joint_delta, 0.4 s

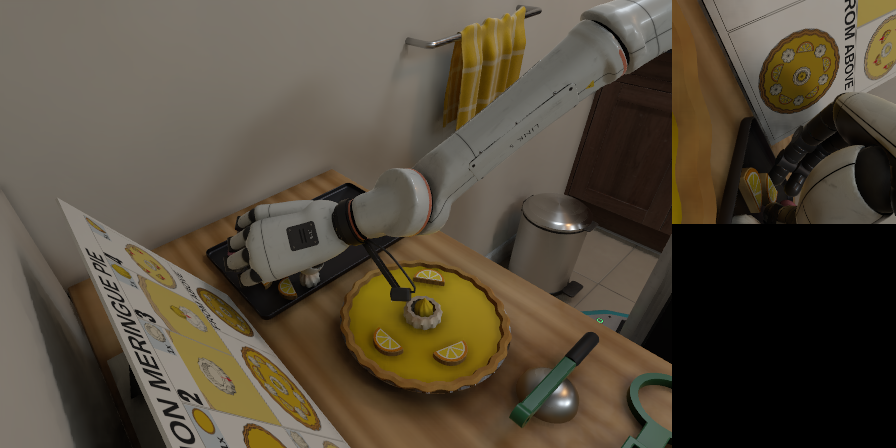R joints 35 55 73 71 -26 -95, 711 -590 885, -9 -70 -71, 92 -32 21, 18, tips 19 46 176, 30 85 178, 6 85 178, -18 81 173, -39 84 155. Torso joints 517. Camera 991 -121 1370, -56 -57 -60, -68 73 -6

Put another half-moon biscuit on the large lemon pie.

R508464534436533530485t502502500i500497499m500500500r500498500l500499500
